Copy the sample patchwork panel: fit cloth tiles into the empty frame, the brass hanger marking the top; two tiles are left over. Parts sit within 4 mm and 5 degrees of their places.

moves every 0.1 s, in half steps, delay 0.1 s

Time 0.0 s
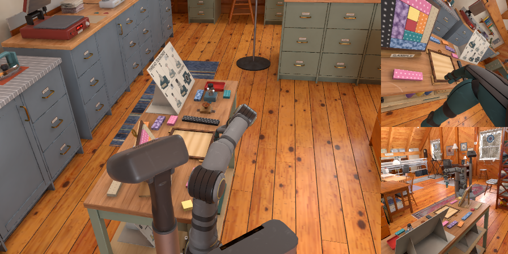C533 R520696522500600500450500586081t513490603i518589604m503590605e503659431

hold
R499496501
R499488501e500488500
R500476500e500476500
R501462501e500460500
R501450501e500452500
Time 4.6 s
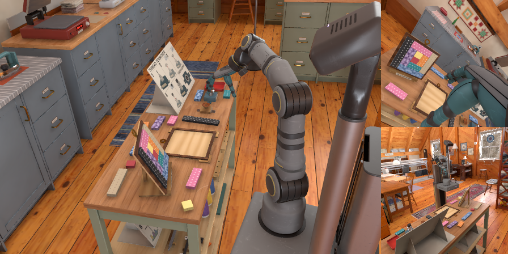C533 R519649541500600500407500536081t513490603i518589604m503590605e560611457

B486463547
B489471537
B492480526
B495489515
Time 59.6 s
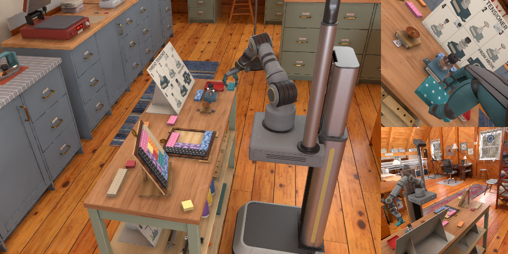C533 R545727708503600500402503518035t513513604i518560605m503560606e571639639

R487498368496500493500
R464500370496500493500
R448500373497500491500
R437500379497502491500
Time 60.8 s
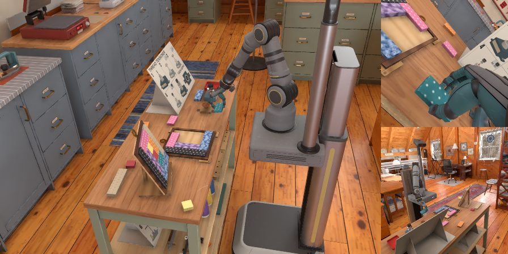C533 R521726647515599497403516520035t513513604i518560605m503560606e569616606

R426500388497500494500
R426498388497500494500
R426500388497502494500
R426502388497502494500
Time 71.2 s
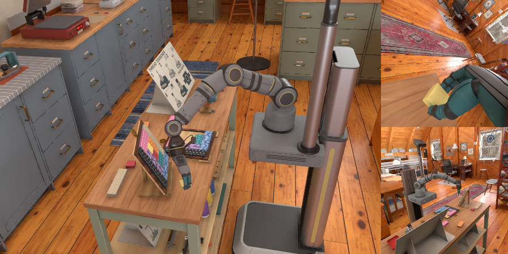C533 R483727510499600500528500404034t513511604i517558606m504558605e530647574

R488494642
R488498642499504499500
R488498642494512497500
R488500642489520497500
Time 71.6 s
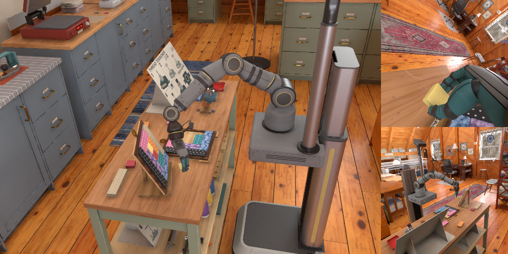C533 R481726534500600499527500404034t513511604i517558606m504558605e532641587

R488500642486524497500
R488500642486526497500
R488498642486526499500
R488498642486526499500e521500567
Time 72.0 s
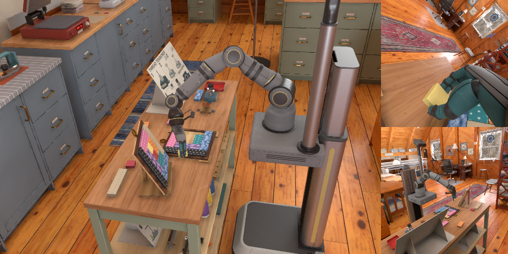C533 R479726557501600491513491401034t513511604i517558606m504558605e535639601

R488498642486526499500
R488504640486526499500
R488512640484528501500
R488524631484526501500
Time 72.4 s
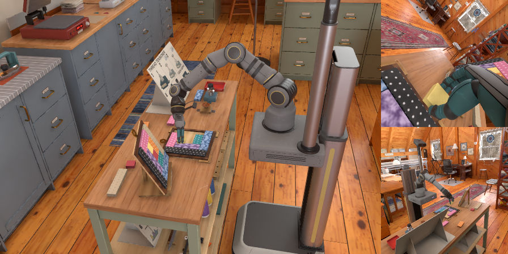C533 R477726581498599483498483401034t513511604i517558606m504558605e539639613

R491538614486524502500t499515498
R494546588490520501500
R496546561493516501500
R497534538496510501500
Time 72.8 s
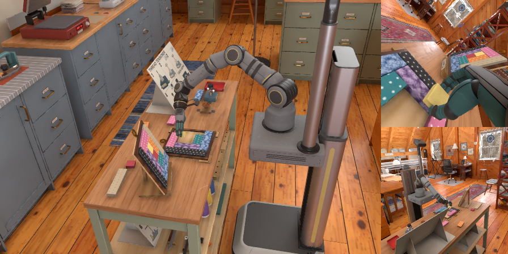C533 R475732599495597476484475404034t512511604i517558606m504558605e541646623

R499520520
hold
hold
hold
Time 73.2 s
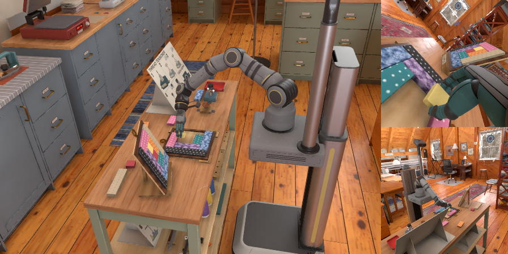C533 R475736603494596474482474405035t512511604i517558605m504558605e541650626

hold
hold
R499500499
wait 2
Rt502515498i500491498m500493498
hold
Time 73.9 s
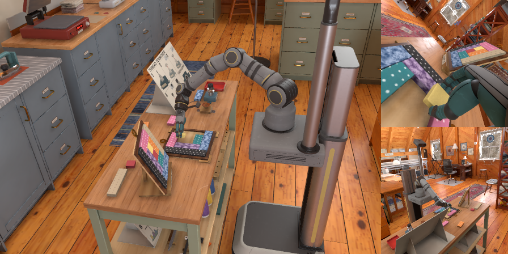C533 R475736602494596474482474405035t512511604i517558605m504558605e540650626

R500498500
hold
R500500500
R501506499496500501500
R501514499494498503500
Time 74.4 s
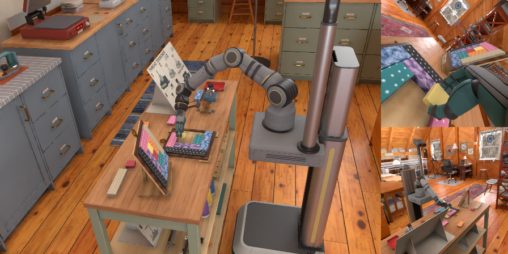C533 R475736602494596474482474405034t513511605i517558606m504558605e540650626

R501520499
R500524500
R500524500
R499522499t499515498m500493497
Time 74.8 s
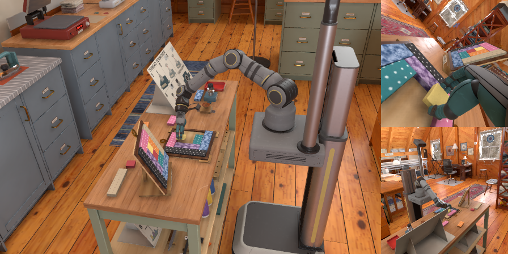C533 R475739602493596472483471406034t513511605i517558606m504558605e540653627

R497514497
R494508497
hold
hold
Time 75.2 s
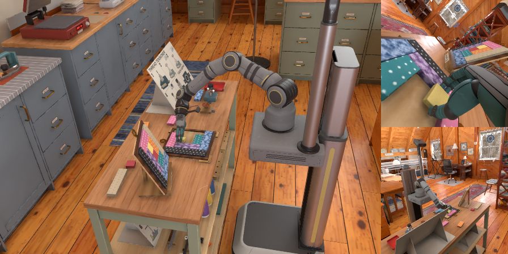C533 R474742602493596472483471406034t513511605i517558606m503558605e539656627

hold
R500500500t500512499i500494499m500495499
R500502500t500504500i500498500m500498500
Rt500499500i500501500m500501500
R500500500t500499500i500501500
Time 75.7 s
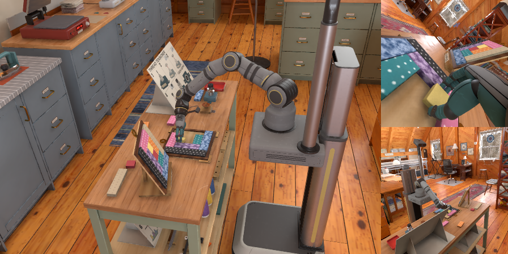C533 R474742601493596472483471406036t513510605i518559606m503558605e539656627

R500496500t500498500i500502500m500502500
Rt500498500i500502500m500502500
R500496500t500495500i500507500m500507500
R500494500t500491500i500514500m500514500
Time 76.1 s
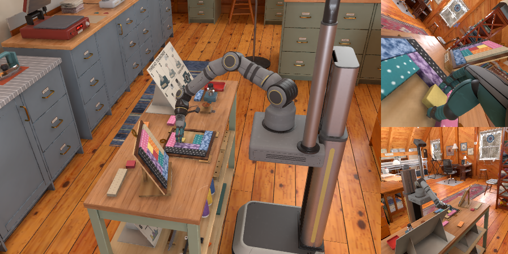C533 R474741601493596472483471406043t513507605i518562606m503561605e539656627

R500482500t500490500i500516500m500516500
R501464501500502500500t500495500i500511499
R505436506504508499500t499500500
R514414512506514497500t500503500
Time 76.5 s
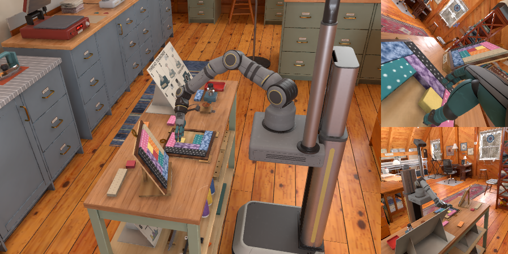C533 R474736602492596473481472406066t513499605i518577605m503577605e541651627

R532404525509522497500
R552408542509524497500
R573432561510526496500
R586458573509526495500
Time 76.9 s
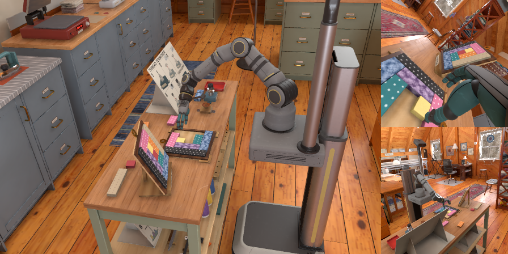C533 R480723606490597478470476408064t513501605i518578605m503577605e548639625

R593486580507526493500e566446488
R597502584507526493500
R597510584509526492500
R597512584510526493500
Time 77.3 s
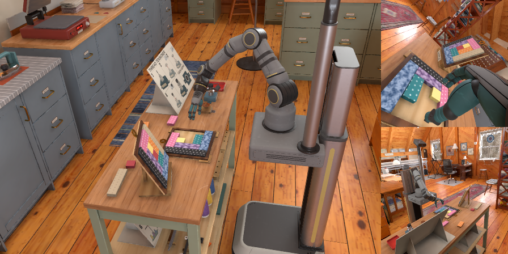C533 R496720620491598485455482412064t513501605i518578605m503577605e560628623

R597512584510526493500
R597514584509526492500
R597514584509526492500
R596514583507526490500
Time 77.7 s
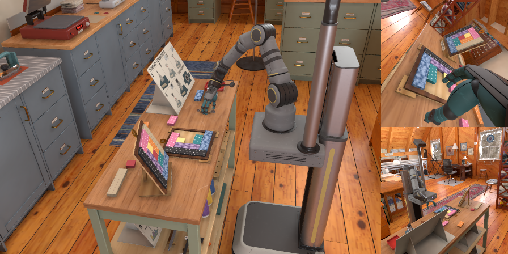C533 R513722635492599492441489420064t513501605i518578605m503577605e569624623

R596512583509526492500
R595512581507524490500
R588512577506522492500
R577510568506520492500
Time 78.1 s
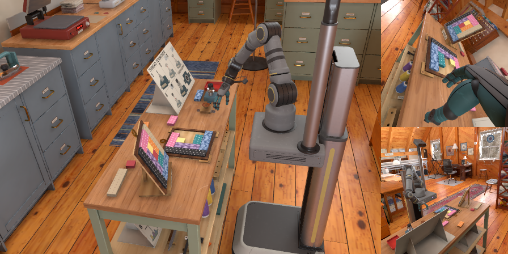C533 R529724649496600497430495429064t513501605i518578605m503577605e575623624

R560508553505518493500
R545506540504512496500
R526504525503508497500
hold
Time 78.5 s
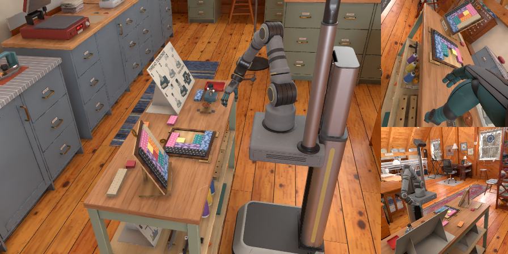C533 R540726658499600500423499436064t513501605i518578605m503577605e578624626

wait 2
R499500499
hold
B500502500
B500507500
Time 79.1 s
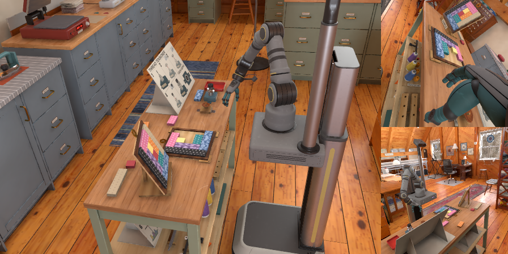C533 R541726658500600500422500437064t513501605i518578605m503577605e579624626

B499516500
B498525500
B498534500
B498541500
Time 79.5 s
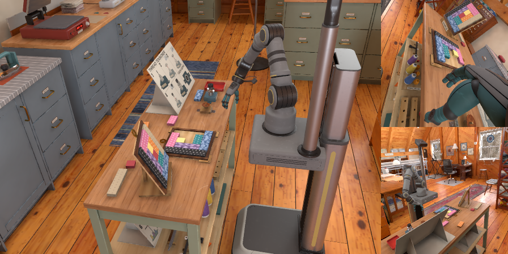C533 R539726651500600500422500437064t513501605i518578605m503577605e578624620

B498548500
B497554501
B497560501
B497565500
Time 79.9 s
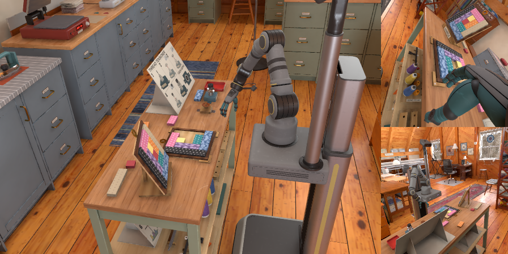C533 R536726630500600500422500437064t513501605i518578605m503577605e574624600

B497569500
B496571500
B496572500
B496572500
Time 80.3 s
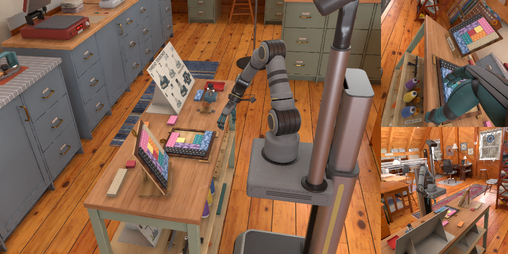C533 R531726601500600500422500437064t513501605i518578605m503577605e570624572

B496571501
B496570501
B497567500
B497563500
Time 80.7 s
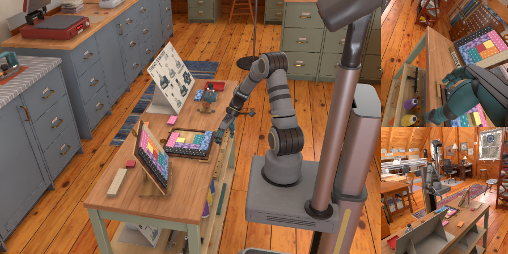C533 R526726571500600500423500437064t513501605i518578605m503577605e565624542

B497558500
B497552500
B498545500
B498538500
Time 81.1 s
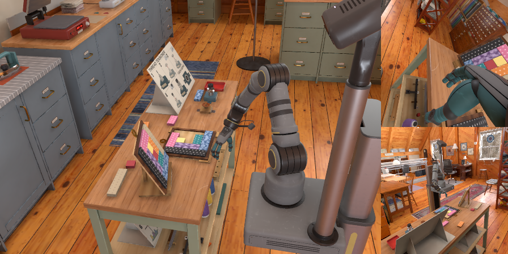C533 R522726548500600500423500437064t513501605i518578605m503577605e560624518

B498530500
B499522500
B499513500
hold
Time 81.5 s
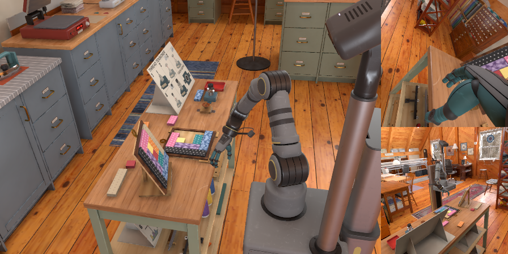C533 R520726536500600500423500437064t513501605i518578605m503577605e558624505

B500503496
B501506489
B500510482
B500514476
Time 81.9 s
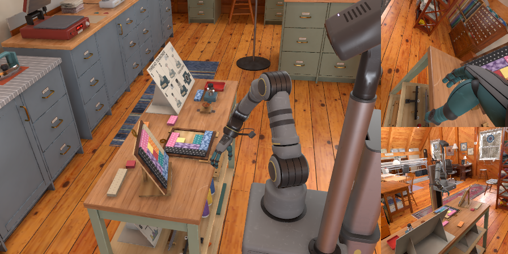C533 R521726536500600500421500438064t513501605i518578605m503577605e558624503

B500518469
B501522462
B501525455
B502529449
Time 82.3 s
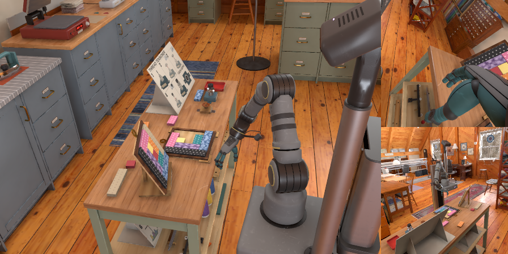C533 R526726533500600500416500446064t513501605i518578605m503577605e560624497

B502532444
B502535439
B502538434
B502541430
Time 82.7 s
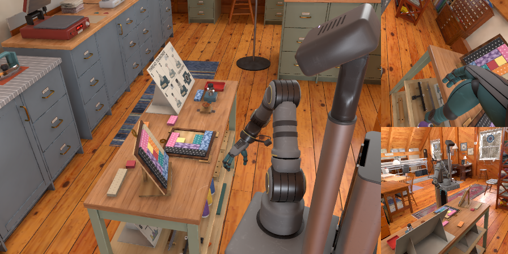C533 R535726528500600500408500461064t513501605i518578605m503577605e562624488

B503543426
B503544422
B504546419
B504548417
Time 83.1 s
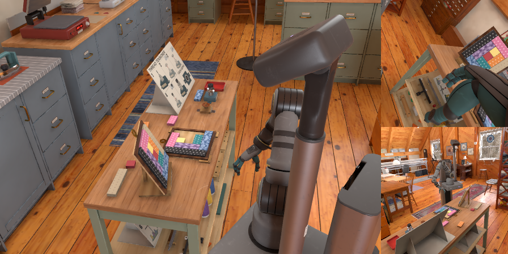C533 R545726519500600500402500483064t513501605i518578605m503577605e563624474

B504549415
B504549413
B504549413
B504550413
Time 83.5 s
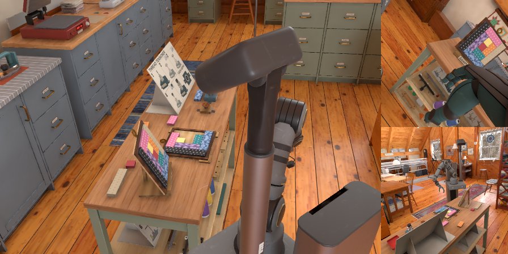C533 R554726507500600500400500508064t513501605i518578605m503577605e559624459

B504550413
B503549414
B503548416
B504547418
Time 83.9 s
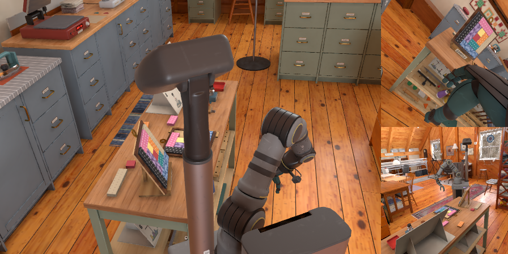C533 R559726493500600500406500533064t513501605i518578605m503577605e552624445

B504546420
B503544424
B502541428
B502539432
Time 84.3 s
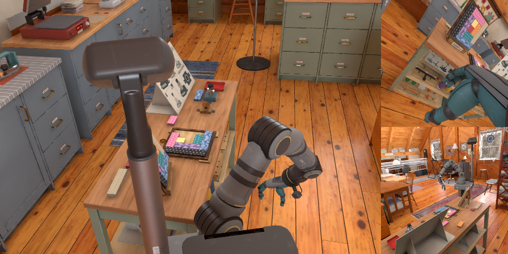C533 R560726479500600500416500554064t513501605i518578605m503577605e543624434

B503536436
B502534441
B502530446
B501527452
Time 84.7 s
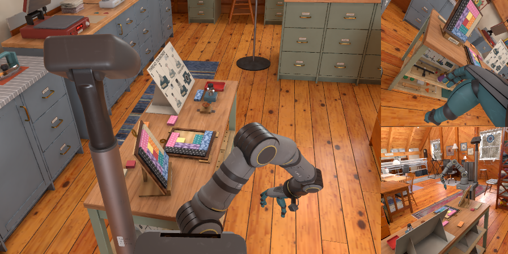C533 R559726468500600500427500568064t513501605i518578605m503577605e533624426

B501524459
B500520466
B500516472
B500512478
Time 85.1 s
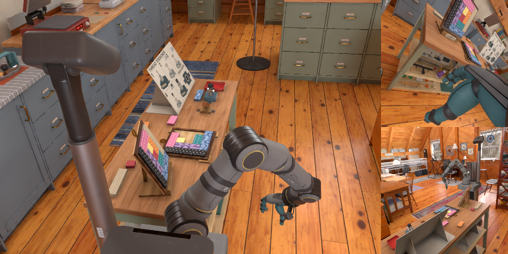C533 R557726461500600500435500576064t513501605i518578605m503577605e527624423

B501508485
B500504493
B500504498
B500508500
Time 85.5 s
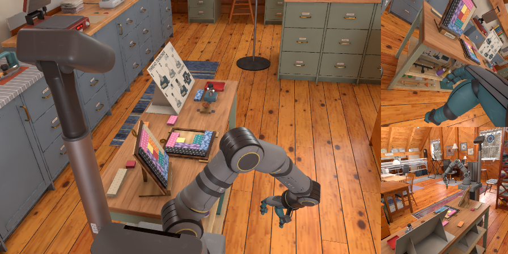C533 R557726459500600500438500579064t513501605i518578605m503577605e524624422

B500517500
B500526500
B500534500
B500541500
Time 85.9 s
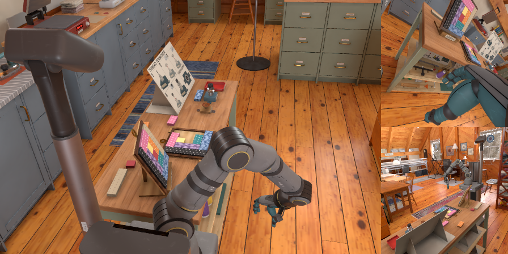C533 R549726461500600500438500579064t513501605i518578605m503577605e518624423

B500549500
B500555500
B500560500
B500565500
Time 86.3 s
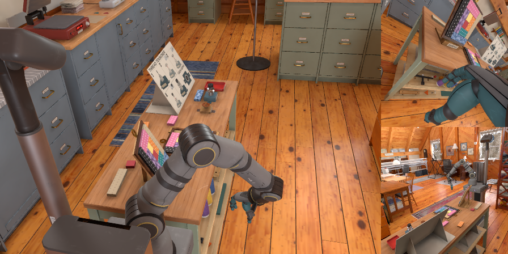C533 R529726466500600500438500579064t513501605i518578605m503577605e498624428

B500569500
B500571500
B500572499
B500572499
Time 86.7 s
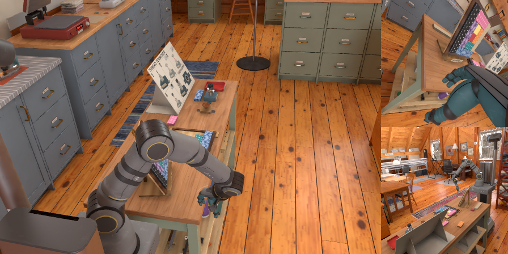C533 R500726473500600500438500579064t513501605i518578605m503577605e471624434

B500572500
B500570500
B500567500
B500563500
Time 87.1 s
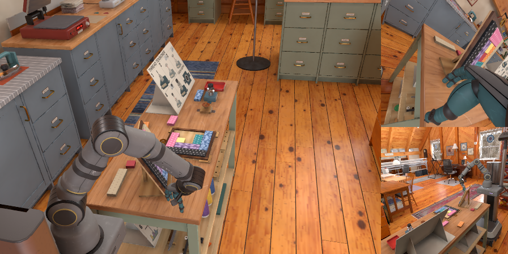C533 R471726480500600500438500579064t513501605i518578605m503577605e441624441

B500559500
B500553499
B500546499
B500538500
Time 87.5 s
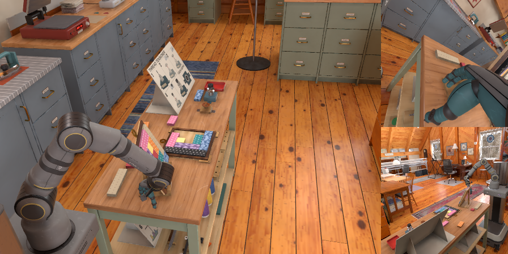C533 R447726485500600500438500579064t513501605i518578605m503577605e417624447

B500531500
B500522500
B500514500
hold
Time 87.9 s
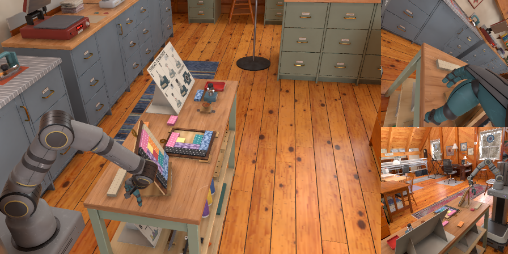C533 R436726488500600500438500579064t513501605i518578605m503577605e404624450

B500503496
B500505490
B500509483
B500513476
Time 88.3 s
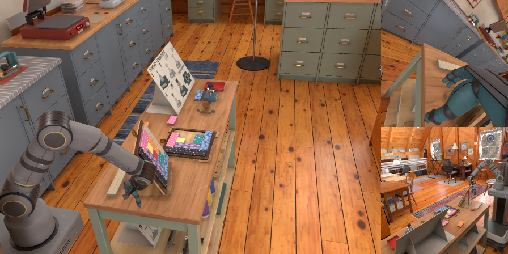C533 R435726487500600500440500580064t513501605i518578605m503577605e401624450

B501517469
B501521463
B501525457
B501528451
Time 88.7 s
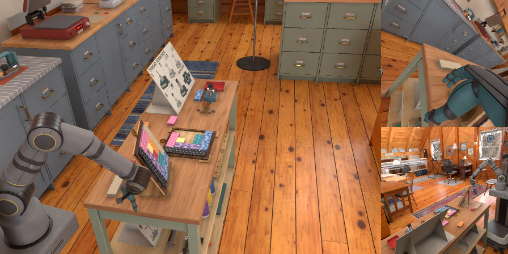C533 R433726482500600500448500585064t513501605i518578605m503577605e397624449

B502531445
B502533439
B502536434
B502539430
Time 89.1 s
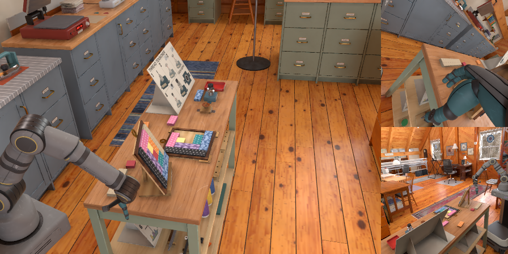C533 R428726473500600500463500593064t513501605i518578605m503577605e387624447

B503542426
B503543423
B503545420
B503546417
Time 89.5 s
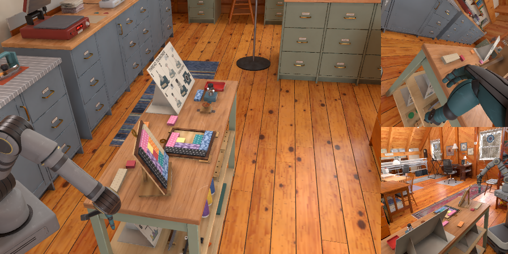C533 R420726463500600500484500599064t513501605i518578605m503577605e374624446

B504547415
B504548414
B504549413
B504549413
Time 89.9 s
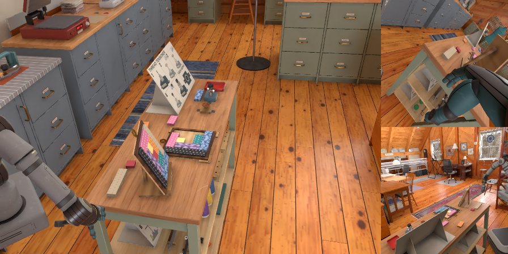C533 R408726454500600500509500600064t513501605i518578605m503577605e360624449

B504548413
B504548414
B503547415
B503546417
